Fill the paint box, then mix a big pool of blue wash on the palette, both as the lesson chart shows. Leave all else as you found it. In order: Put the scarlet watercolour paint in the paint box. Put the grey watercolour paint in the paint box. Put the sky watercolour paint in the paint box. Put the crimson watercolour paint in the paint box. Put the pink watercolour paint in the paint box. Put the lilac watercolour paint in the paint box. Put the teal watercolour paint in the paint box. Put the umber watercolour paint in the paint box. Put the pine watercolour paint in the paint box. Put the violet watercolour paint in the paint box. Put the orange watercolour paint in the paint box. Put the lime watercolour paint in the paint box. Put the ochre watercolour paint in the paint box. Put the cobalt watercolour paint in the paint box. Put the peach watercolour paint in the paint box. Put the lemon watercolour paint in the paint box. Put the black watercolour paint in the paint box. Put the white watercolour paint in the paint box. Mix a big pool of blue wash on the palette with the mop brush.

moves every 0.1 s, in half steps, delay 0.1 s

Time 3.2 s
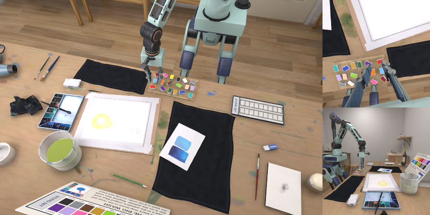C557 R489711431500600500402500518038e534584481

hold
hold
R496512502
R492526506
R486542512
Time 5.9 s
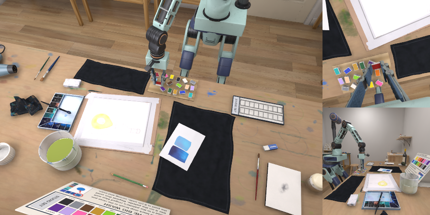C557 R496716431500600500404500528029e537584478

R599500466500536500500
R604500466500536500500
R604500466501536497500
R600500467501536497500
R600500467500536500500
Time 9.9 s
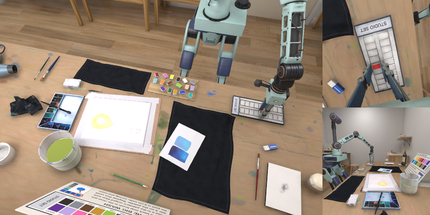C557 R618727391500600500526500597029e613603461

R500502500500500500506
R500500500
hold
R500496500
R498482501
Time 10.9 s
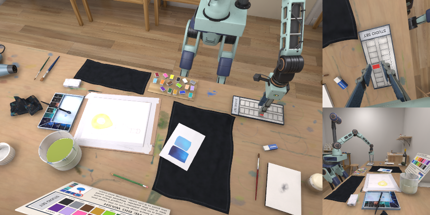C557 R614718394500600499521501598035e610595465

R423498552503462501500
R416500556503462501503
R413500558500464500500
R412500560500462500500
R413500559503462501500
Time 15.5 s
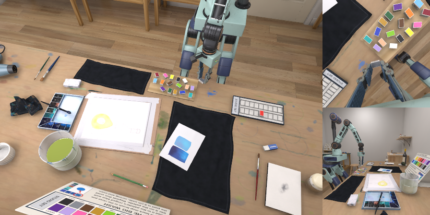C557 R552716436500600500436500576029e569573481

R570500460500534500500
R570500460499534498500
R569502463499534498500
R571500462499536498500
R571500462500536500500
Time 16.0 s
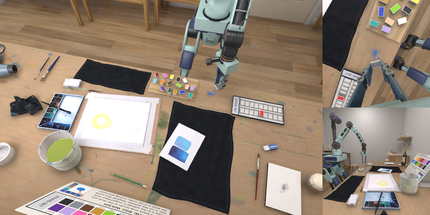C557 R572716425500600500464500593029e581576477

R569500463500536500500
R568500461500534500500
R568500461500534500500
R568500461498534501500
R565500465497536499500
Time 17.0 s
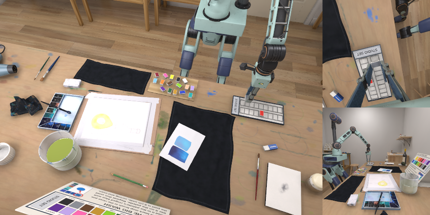C557 R605719407500600500524500597029e606587471

R509524495
hold
R500502500
hold
hold
R500504500
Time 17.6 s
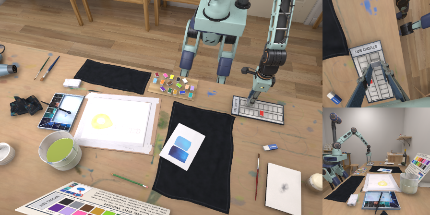C557 R607723406501600500526500597029e607590468

R501510502
R501514502498500501500
R498514501
R500510500
R500508500
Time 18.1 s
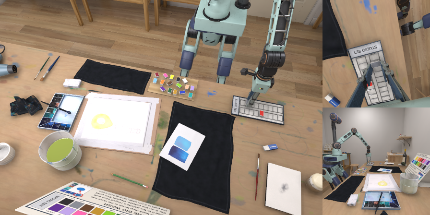C557 R607726406500600499525501597029e608592467

R500506500
hold
R500502500
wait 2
R500502500500500500510
R500502500500500500506
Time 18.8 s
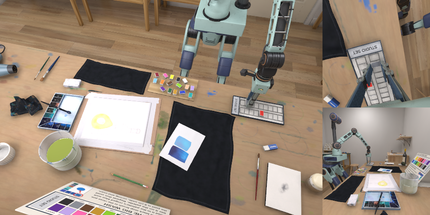C557 R607727406500600499525501597029e608592467

hold
hold
R500492500
R500476500
R488460504500498500500
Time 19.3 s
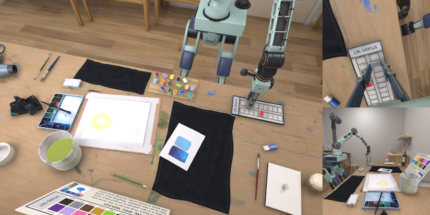C557 R607726406500600499526501597035e608592467

R469450509500494500500
R452458515500486500500
R443478520501476502500
R433496523503468501500
R420500527502464499500
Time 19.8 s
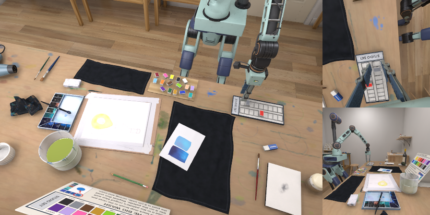C557 R596716410500600499511501599035e601584472

R412500529500464500500
R408500531500464500500
R412500529500464500492
R410500530500466500500
R410500530501466502500
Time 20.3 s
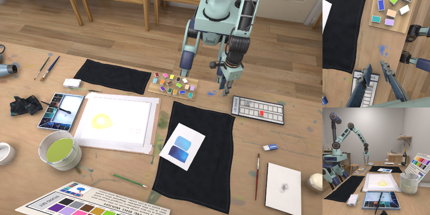C557 R571717418501600499477501597029e585579473

R412500529501464502500
R410498530500464500500
R408500531500464500500
R410500530501464502500
R412500529501464502500
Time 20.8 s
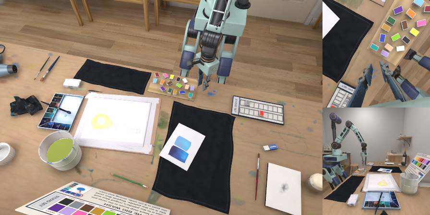C557 R546717426500600500446501584027e569577475

R410500530500466500500
R412500529500466500500
R410500530500464500500
R410500530500464500500
R408500531501464502500
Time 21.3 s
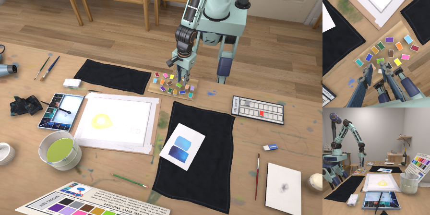C557 R521716435501600500421501561027e553577479

R410500530499464503500
R412500531498464501500
R416500529500466500500
R425504524501468502500
R442508518501474502500
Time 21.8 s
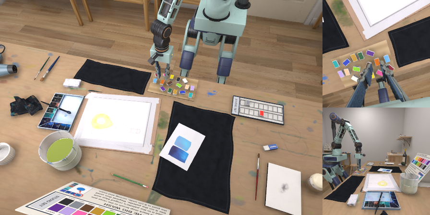C557 R497717443500600500405500531027e538580484

R460514514500484500500
R473524509
R487522505
R496510502
hold
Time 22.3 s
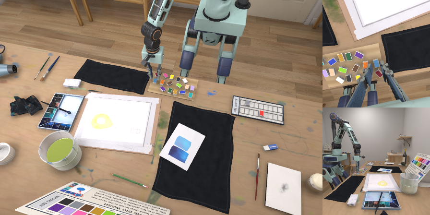C557 R488721445501600500402501521027e530584484

hold
hold
R500510500
R500518500
R500522500
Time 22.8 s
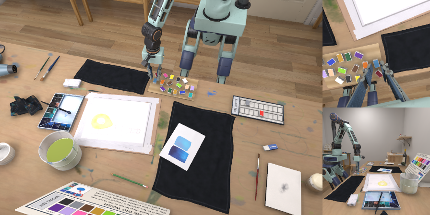C557 R489723445500600500402500521027e530585484

R500520500
R500516500
R500510500498498501500
hold
R500502500500500500500
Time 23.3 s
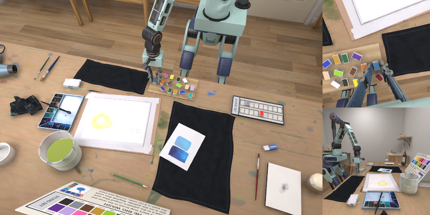C557 R488727445500600500402500520027e528587482

hold
R500500500500500500482
hold
hold
hold
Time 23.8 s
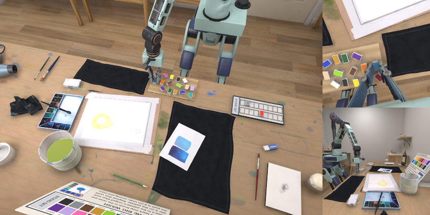C557 R488727445500600500402500520019e528587482

hold
hold
R500492500
R500478500
R515462495
R540448486
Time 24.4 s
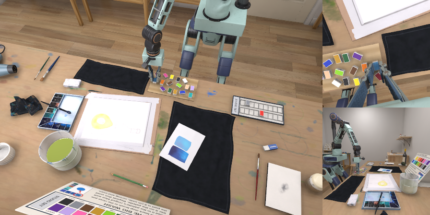C557 R489725445500600500402500520018e529586483

R568456479
R588480474502502499500
R596496469
R600500467
R600500467
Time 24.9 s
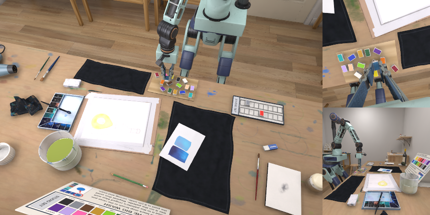C557 R507716439500600500402500521018e542578483

R598500468
R598500468500502500500
R600500467
R600500467
R598502468
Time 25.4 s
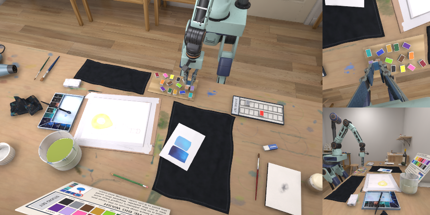C557 R535716431499600500403499522018e556576479

R598500468
R600500467499502498500
R598500468
R600500467
R600500467
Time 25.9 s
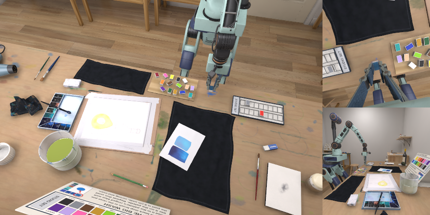C557 R563716422499600500403499523018e570577475

R598500468
R598500468502502499500
R598500468
R598500468499502498500
R598500468
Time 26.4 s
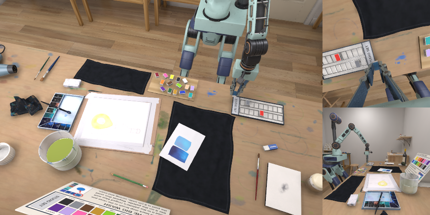C557 R588716414499600501403499524018e584581470

R598500468
R600500467
R600500467
R596500469
R593506471499502498500
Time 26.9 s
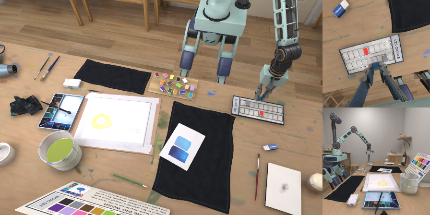C557 R618716404500600500403499525018e597588466

R585516473
R563526479
R532530488
R512524496
R504512498
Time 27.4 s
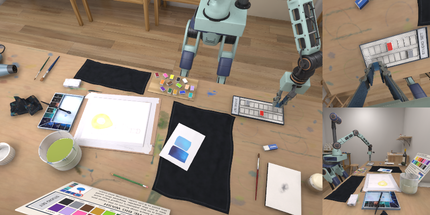C557 R637720398500600500403499526018e608598461

hold
hold
R498500501
R498502501
R500506500
R500512500
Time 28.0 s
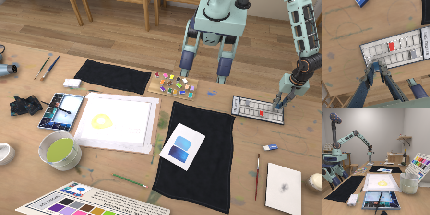C557 R638723398500600500403500526018e608599461

R500514500
R500514500
R500510500
R502508499
hold
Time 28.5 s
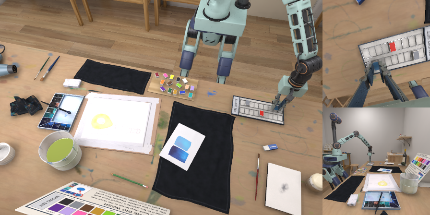C557 R638726398500600500403500526018e609601460

R500502500
hold
hold
R500502500500502500510
R500502500500502500506
hold
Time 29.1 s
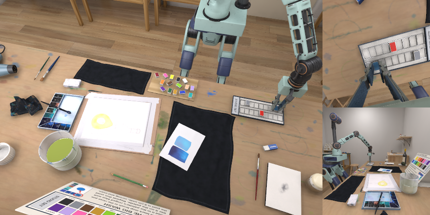C557 R638727398500600500403500526018e609601460

hold
R500490500
R498474501
R487460505
R464452514500504500500
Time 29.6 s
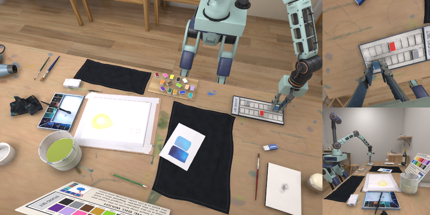C557 R638724398500600500404500526024e608600461

R440458523500512500500
R420478532500518500500
R405496539501520502500
R402500541501520502500
R403500538500520500500
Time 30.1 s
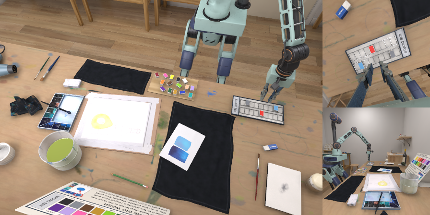C557 R620717405500600499407501538024e599587467

R403500538502520499500
R401500539503520501514
R401500539501520502500
R403500538501520502500
R401500539503520501500
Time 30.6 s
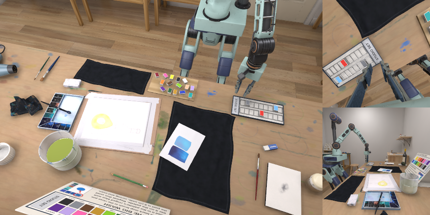C557 R593716416500600499416501555035e587579473

R401500539503520501500
R401500539501520502500
R404500540500520500500
R404500540500522500500
R401500539501520502500
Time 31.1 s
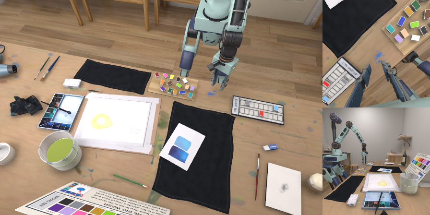C557 R568716425500600499427501569038e575575477

R403500538501520502500
R403500538501520502500
R399500540501520502500
R401500539502520499500
R403502538502520499500
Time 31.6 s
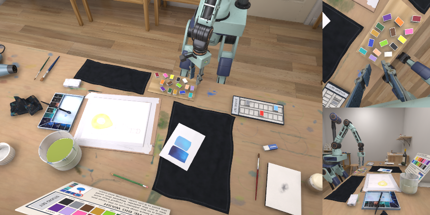C557 R538716437500600499444500583038e562574480

R403502538501520502500
R401500539501520502500
R402498541501520502500
R401500539501520502500
R406504536501520502500
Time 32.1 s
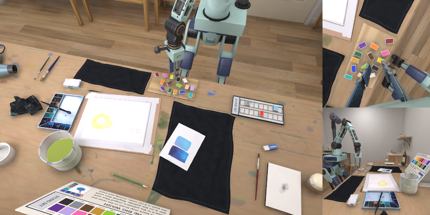C557 R510716448500600500461500592038e549576482

R420508532498518501500
R441514525498514501500
R462522514
R483522506501502502500
hold
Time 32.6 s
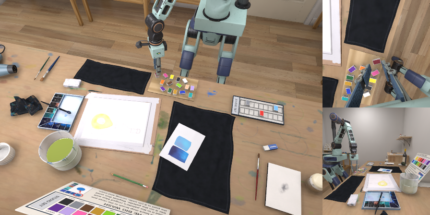C557 R491720456501600500474500597038e538581483

R500502500
hold
hold
R500510500
R500518500
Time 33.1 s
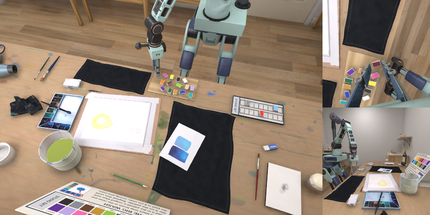C557 R491721456500600500475500597038e537581482

R499522498
R500520500
R500516500
R500510500
R500506500
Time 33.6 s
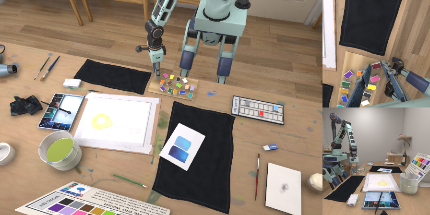C557 R490726456500600500475500597038e535584480

hold
hold
R500500500500500500481
hold
hold
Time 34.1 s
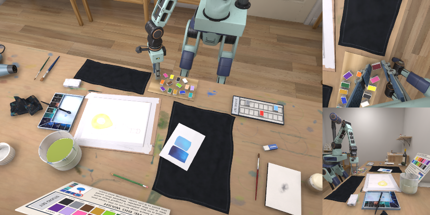C557 R490727456500600500474500597038e535585479

hold
R500496500
R500484500
R505468497
R529454486500502500500
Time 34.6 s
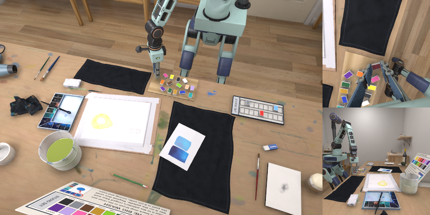C557 R490726456500600500474500597029e535584480

R554450473500506500500
R576466459502510499500
R590490452502512499500
R594502450502512499500
R594502450500510500500
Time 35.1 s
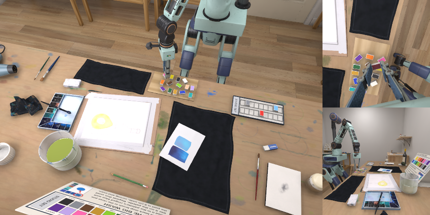C557 R507716447500600500481500598029e549577480

R596500451499510498500
R596498451499512498500
R594500450499512498500
R594500450500512500500
R596500450500512500500
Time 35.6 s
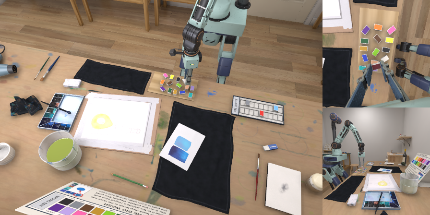C557 R533716434500600500492500600029e565576476

R596500450499510498500e559510484
R595500452499510498500
R592500451500512500500
R594500450500512500500
R594502450499512498500
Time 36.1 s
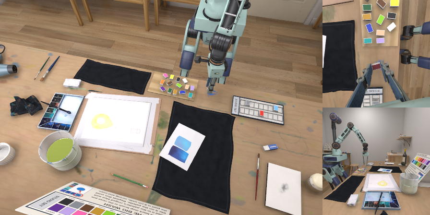C557 R559716420499600501503499600029e582579472

R596500451499512498500
R595500452500510500500
R596500450499510498500
R596500450499512498500
R594500450499512498500
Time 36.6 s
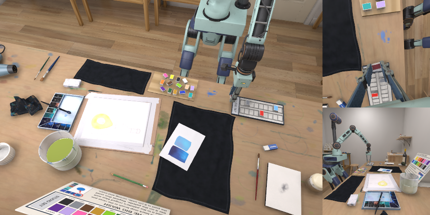C557 R586716406500600501514499599029e597586468

R595502452498512501500
R584510458498510501500
R572520461499510498500
R546528475
R521530489
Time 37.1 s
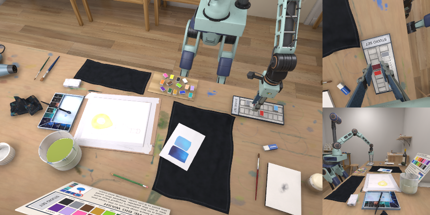C557 R610719394499600501525499597029e609596464

R507520496
hold
hold
hold
hold
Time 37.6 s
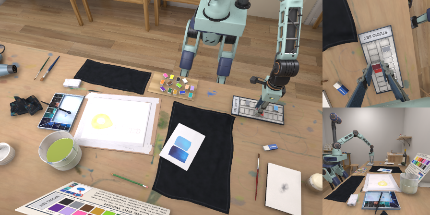C557 R613723392500600500526500597029e611600462

hold
R498506501
R498510501
R500514500
R500514500498500501500
R500512500
R501508502
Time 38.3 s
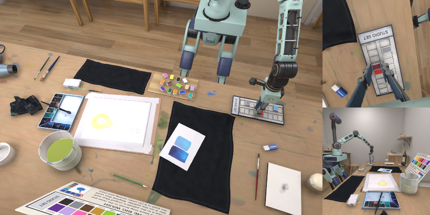C557 R613726392500600500525500597029e611601461

R500506500
R500504500
hold
hold
R500502500500500500510
R500502500500500500506
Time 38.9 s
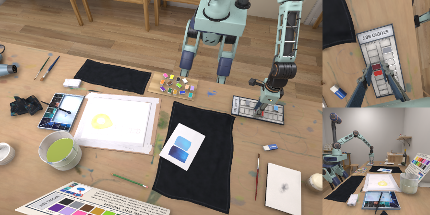C557 R613727393500600500525501597029e611601461

hold
hold
R500490500
R498474501
R486460507500498500500
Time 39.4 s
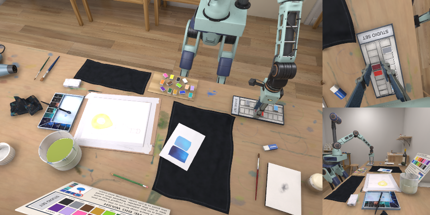C557 R613726393500600500526500597035e611601461

R465450520500494500500
R438458533502488499500
R417478544502484499500
R409496550500482500500
R406500554501480502500
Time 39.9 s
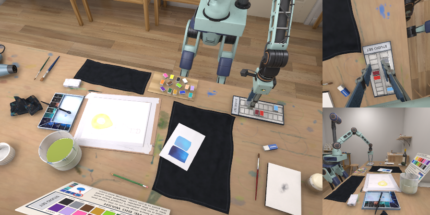C557 R600717399500600500518500598035e603590467

R405500552501482502500
R404500550503482501500
R404500553503480501500
R407500551500482500500
R405500552500482500500
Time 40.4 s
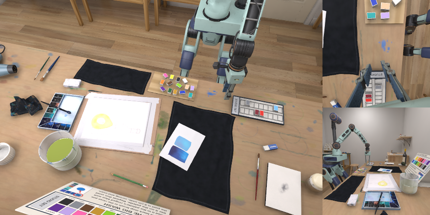C557 R574717414500600500499500600035e588581471

R405500552501482502500
R406500554501482502500
R405500552501482502500
R404500553503482501500
R404500550502482499500
